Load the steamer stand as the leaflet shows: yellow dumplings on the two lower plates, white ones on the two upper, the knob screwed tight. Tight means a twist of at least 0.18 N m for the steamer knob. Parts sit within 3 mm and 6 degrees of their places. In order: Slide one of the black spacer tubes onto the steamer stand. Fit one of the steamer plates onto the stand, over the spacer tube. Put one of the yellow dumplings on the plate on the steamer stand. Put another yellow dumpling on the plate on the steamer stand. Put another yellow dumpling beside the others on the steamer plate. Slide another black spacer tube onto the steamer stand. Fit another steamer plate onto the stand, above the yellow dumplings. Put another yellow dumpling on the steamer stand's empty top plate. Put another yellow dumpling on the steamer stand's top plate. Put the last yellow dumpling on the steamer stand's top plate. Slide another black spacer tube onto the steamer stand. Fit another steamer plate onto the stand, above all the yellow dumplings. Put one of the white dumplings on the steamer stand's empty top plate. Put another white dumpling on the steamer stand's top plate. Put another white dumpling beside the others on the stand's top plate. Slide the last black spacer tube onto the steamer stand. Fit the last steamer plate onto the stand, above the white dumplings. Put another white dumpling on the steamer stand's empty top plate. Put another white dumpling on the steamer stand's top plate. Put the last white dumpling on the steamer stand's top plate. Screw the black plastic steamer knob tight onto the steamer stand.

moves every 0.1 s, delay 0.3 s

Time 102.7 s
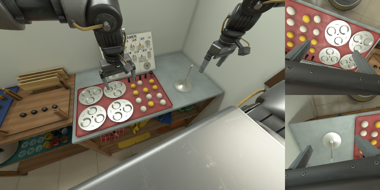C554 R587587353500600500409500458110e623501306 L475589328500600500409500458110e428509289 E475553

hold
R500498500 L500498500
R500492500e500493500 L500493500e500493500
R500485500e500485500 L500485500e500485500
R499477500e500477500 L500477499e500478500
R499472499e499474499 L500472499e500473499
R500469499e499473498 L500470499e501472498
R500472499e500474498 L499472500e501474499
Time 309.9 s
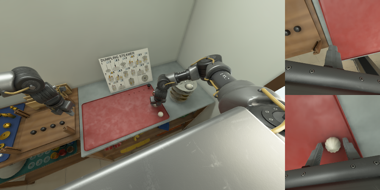C555 R527684355498598521599500512052e581582345 L394644313500600500599500486000e364547268 E478554

R501500500
hold
hold
hold
R500500500500500500483
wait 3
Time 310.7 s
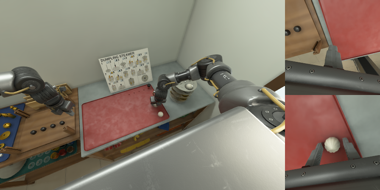C555 R528684355498598521599500512046e581582345 L394644313500600500599500486000e364547268 E478554

R500497500
R500486500500500500495
R501471500
R503454502e508469507
R506447503
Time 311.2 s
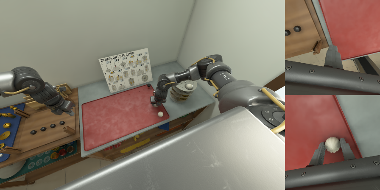C555 R528683355498598521599500512039e582581345 L394644313500600500599500486000e364547268 E478554

R509451505
R510463504
R507479503
hold
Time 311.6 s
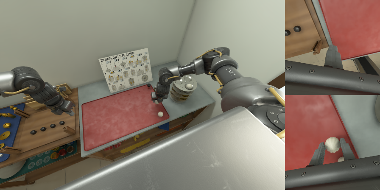C555 R530665356497598521599500512039e586570347 L394644313500600500599500486000e364547268 E478554

hold
hold
R500500500
R502494501
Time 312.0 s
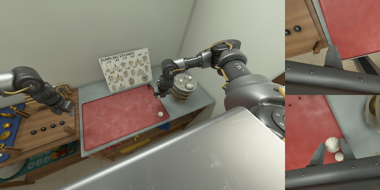C555 R531660357498598521599500512039e588566347 L394644313500600500599500486000e364547268 E478554

R506484503
R510468506
R515454508e518464497
R521446511e521452495
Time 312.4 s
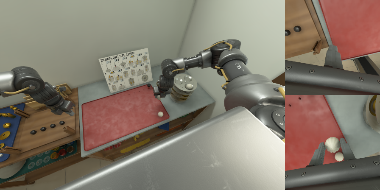C555 R532657357498598521599500512039e589565347 L394644313500600500599500486000e364547268 E478554

R526445513e524446490
R533452517e530456484
R540461522
R548473526
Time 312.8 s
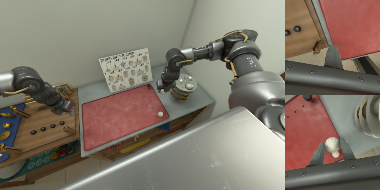C555 R539639361497598521599500512039e597549345 L394644313500600500599500486000e364547268 E478554

R553485529
R555494529
R555498530
R555499530
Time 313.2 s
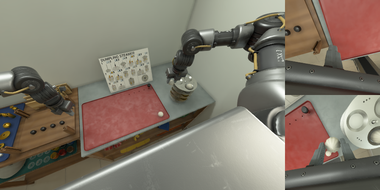C555 R556627370497598520599500512039e612542336 L394644313500600500599500486000e364547268 E478554

R555501530e519503484
R547510525
R533526518
R519534510
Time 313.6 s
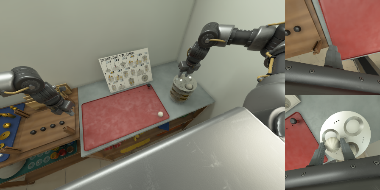C555 R577627382497598520599500512039e622544328 L394644313500600500599500486000e364547268 E478554

R507530505
R501518501
R499508499
hold
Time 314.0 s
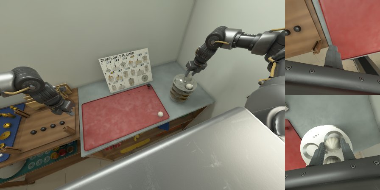C555 R586637387498598520599500512039e623548328 L394644313500600500599500486000e364547268 E478554

hold
hold
R499500500
R498500500
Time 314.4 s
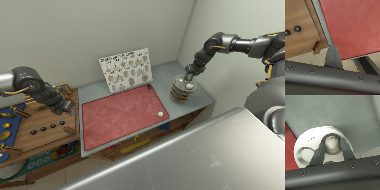C555 R586639387498598521599500512039e623549328 L394644313500600500599500486000e364547268 E478554

hold
hold
hold
R500500500500500500514
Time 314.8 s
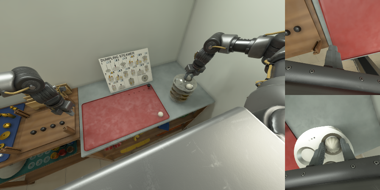C555 R586639387498598521599500512039e623549328 L394644313500600500599500486000e364547268 E478554

R500500500500500500513
hold
hold
R500497499
R499485499
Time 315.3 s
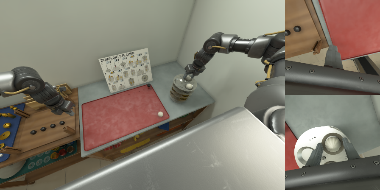C555 R586639387498598521599500512052e623549328 L394644313500600500599500486000e364547268 E478554

R496473496
R484472483500497500500
R470480467500493500500
R459489456500491500500
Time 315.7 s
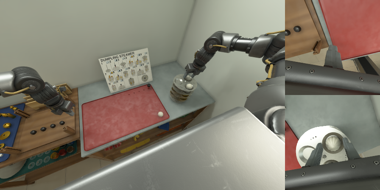C555 R585635386498598521599500512052e623547327 L394644313500600500599500486000e364547268 E478554

R455494453499490500500
R454496453499490500500
R455498453499490500500
R456501453499490500500e480495517
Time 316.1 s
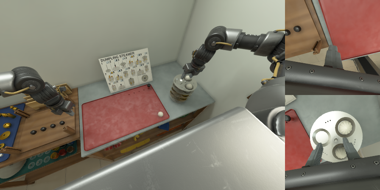C555 R570629370495598521597500524052e624546327 L394644313500600500599500486000e364547268 E478554

R456507453499490500500e473495522
R458518455499489500500e468502525
R462530460499489500500e464513526
R469543468499489500500e468525522 Le501501500
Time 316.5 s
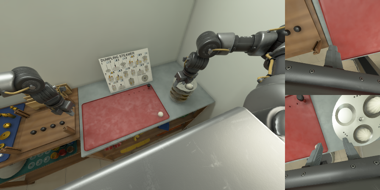C555 R556629355493598520594499534052e617544332 L394645313500600500599500486000e364548268 E478554

R475551474500489501500e472534517
R480557478500490501500 Le501496501
R482559480500491501500
R483559481500491501500
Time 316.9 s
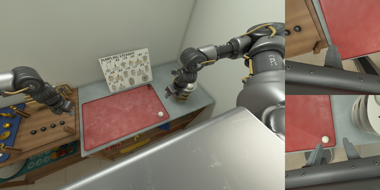C555 R543643342491598518588499548052e604552341 L394645313500600500599500486000e364548268 E478554

R486557484500492500500
R490548489500494500500
R495537494
R498522498
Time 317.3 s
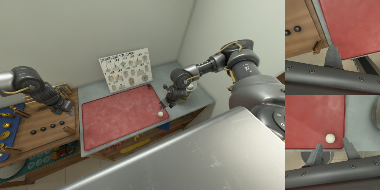C555 R536665334488598517582500558052e596569343 L394644313500600500599500486000e364546268 E478554

hold
hold
hold
hold
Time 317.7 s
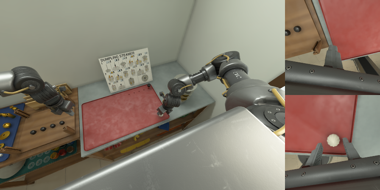C555 R535675333488598516580500560052e595577342 L394644313500600500599500486000e364546268 E478554

R500500501
R500500502
hold
hold
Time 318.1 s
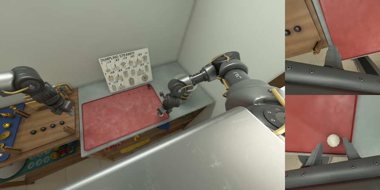C555 R535675333488598517580500560052e595577342 L394644313500600500599500486000e364546268 E478554

hold
R500509500
R500518500e499509498
R501523499e498513496
R500521500e499513496
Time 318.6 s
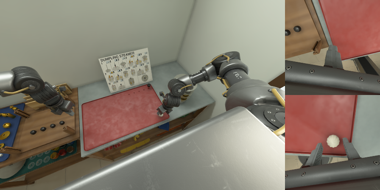C555 R535675333488598517580500560052e595577342 L394644313500600500599500486000e364546268 E478554

R500513500e500509497
Re500503499
R500500499
hold
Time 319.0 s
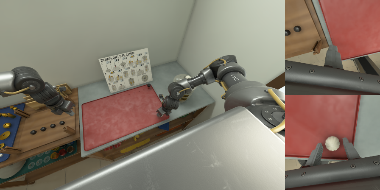C555 R535684333488598516580500560052e594582340 L394644313500600500599500486000e364546268 E478554

hold
R500500500
R500500500500499500483
hold
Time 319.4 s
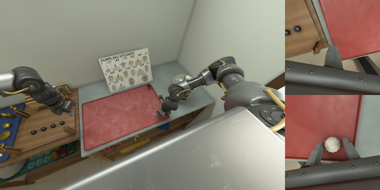C555 R535684333488598517580500560052e595582340 L394644313500600500599500486000e364546268 E478554

hold
hold
hold
hold
R500498500500500500495
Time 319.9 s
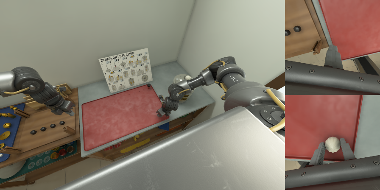C555 R535684333488598516580500560039e595582340 L394644313500600500599500486000e364546268 E478554

R500487500
R500474501
R503459506
R507453510
R509458514
R510470514e513475500
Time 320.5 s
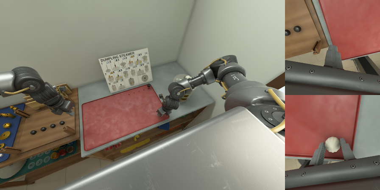C555 R535678333487598517580500560039e596577341 L394644313500600500599500486000e364546268 E478554

R507484511e506483500
hold
hold
hold
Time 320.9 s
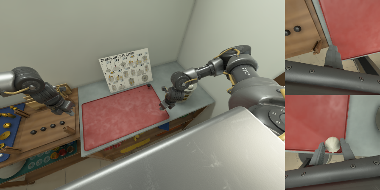C555 R538664339487598516580500560039e601567342 L394644313500600500599500486000e364546268 E478554

hold
R504492506
R508482513
R514470523
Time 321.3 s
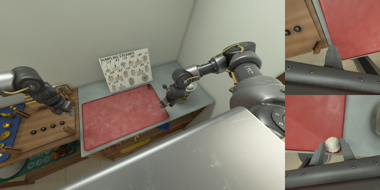C555 R539663339488598516580500560039e601566342 L394644313500600500599500486000e364546268 E478554

R518462529
R521457534
R521457535
R521457535
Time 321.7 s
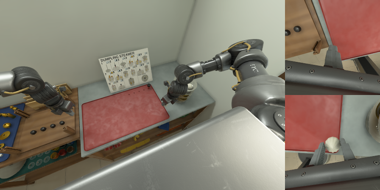C555 R543654347488598516580500560039e607559339 L394644313500600500599500486000e364546268 E478554

R522458535
R524460536
R527465538e513483489
R532478539e512490490
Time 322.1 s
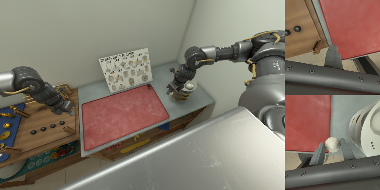C555 R550639358487598516580500560039e615550334 L394644313500600500599500486000e364546268 E478554

R534493539e508495493
R527515529
R516530518
R506532506
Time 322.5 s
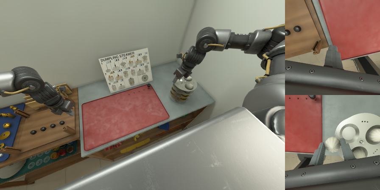C555 R563628374487598516580501560039e620545331 L394644313500600500599500486000e364546268 E478554

R501523501
R500511499
hold
hold
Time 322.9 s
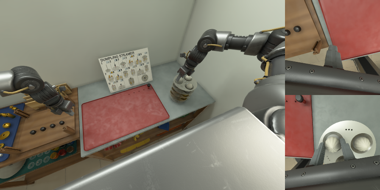C555 R567637379488598516580500560039e619549331 L394644313500600500599500486000e364546268 E478554

R500500500
hold
R500500500500500500515
R500499500500500500513
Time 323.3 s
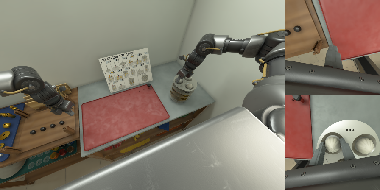C555 R567639379488598516580500560039e619550331 L394644313500600500599500486000e364546268 E478554

hold
hold
hold
hold
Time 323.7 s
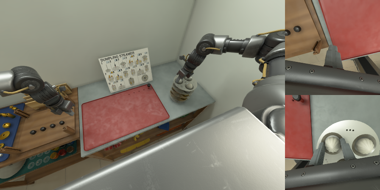C555 R567639379488598516580500560052e619550331 L394644313500600500599500486000e364546268 E478554

R499493500
R499479500
R492476502500495500500
R483488506500487498500
R474506509499481497500
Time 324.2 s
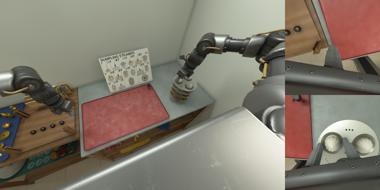C555 R567634379488598516580500560052e619548331 L394644313500600500599500486000e364546268 E478554

R470517512499479496500
R469520512499478496500
R469519512499478496500
R470519510499478497500
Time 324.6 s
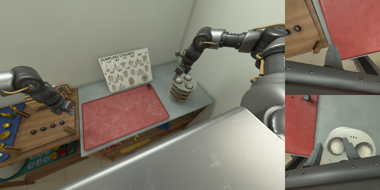C555 R559635382488598513566498575052e612547337 L394644313500600500599500486000e364546268 E478554

R471519510500478497500
R471519510500478497500e462503517
R470519512500478497500e458503516
R470519512499479496500e456506515 Le500500501
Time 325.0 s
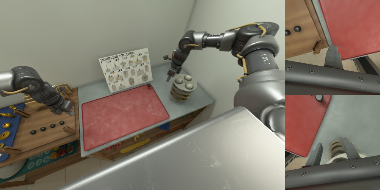C555 R547643386489599508541497591052e598550344 L394644313500600500599500486000e364546268 E478554

R470519511499479496500
R470518511500478496500
R471519511500478497500
R471519512500478497500
